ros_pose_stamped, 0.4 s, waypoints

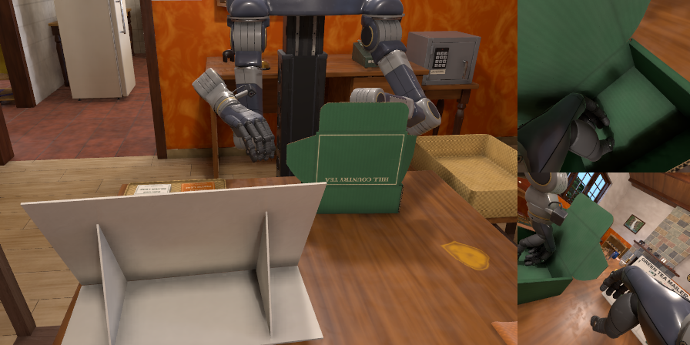R 492 -218 903, 37 24 -90, 76 48 44, 46, tips 15 16 124, 21 78 125, 4 77 126, -13 78 122, -28 80 109. L 480 29 781, -36 5 -93, -92 13 36, 21, tips 15 -27 124, 21 -62 124, 4 -64 124, -13 -67 121, -27 -69 109. Base. Camera 1436 -325 1304, -90 10 -43, 11 99 0
right_pose: {position: {x: 0.4919, y: -0.2181, z: 0.9027}, orientation: {x: 0.468, y: 0.854, z: 0.198, w: 0.109}}
right_gripper: {position: 0.0462}
right_thumb: {thumb_x: 0.0146, thumb_y: 0.0162, thumb_z: 0.1242}
right_index: {index_x: 0.0209, index_y: 0.0775, index_z: 0.1253}
right_middle: {middle_x: 0.0036, middle_y: 0.0774, middle_z: 0.1257}
right_ring: {ring_x: -0.0127, ring_y: 0.0777, ring_z: 0.1218}
right_little: {little_x: -0.0279, little_y: 0.0800, little_z: 0.1095}
left_pose: {position: {x: 0.4797, y: 0.0291, z: 0.7807}, orientation: {x: 0.646, y: -0.741, z: -0.138, w: 0.122}}
left_gripper: {position: 0.0205}
left_thumb: {thumb_x: 0.0148, thumb_y: -0.0272, thumb_z: 0.1240}
left_index: {index_x: 0.0208, index_y: -0.0617, index_z: 0.1242}
left_middle: {middle_x: 0.0040, middle_y: -0.0639, middle_z: 0.1241}
left_ring: {ring_x: -0.0130, ring_y: -0.0669, ring_z: 0.1212}
left_little: {little_x: -0.0274, little_y: -0.0689, little_z: 0.1089}
base: {forward: 0.0000, left: 0.0000, turn_left: 0.000}

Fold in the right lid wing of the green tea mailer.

right_pose: {position: {x: 0.5251, y: -0.2017, z: 0.9030}, orientation: {x: 0.492, y: 0.841, z: 0.195, w: 0.114}}
right_gripper: {position: 0.0463}
right_thumb: {thumb_x: 0.0147, thumb_y: 0.0161, thumb_z: 0.1242}
right_index: {index_x: 0.0208, index_y: 0.0776, index_z: 0.1253}
right_ring: {ring_x: -0.0128, ring_y: 0.0779, ring_z: 0.1218}
right_little: {little_x: -0.0278, little_y: 0.0802, little_z: 0.1094}
left_pose: {position: {x: 0.4772, y: 0.0293, z: 0.7697}, orientation: {x: 0.644, y: -0.740, z: -0.146, w: 0.127}}
left_gripper: {position: 0.0401}
left_thumb: {thumb_x: 0.0155, thumb_y: -0.0280, thumb_z: 0.1240}
left_index: {index_x: 0.0218, index_y: -0.0843, index_z: 0.1271}
left_middle: {middle_x: 0.0040, middle_y: -0.0792, middle_z: 0.1285}
left_ring: {ring_x: -0.0131, ring_y: -0.0673, ring_z: 0.1214}
left_little: {little_x: -0.0275, little_y: -0.0693, little_z: 0.1089}
base: {forward: 0.0001, left: 0.0000, turn_left: 0.000}
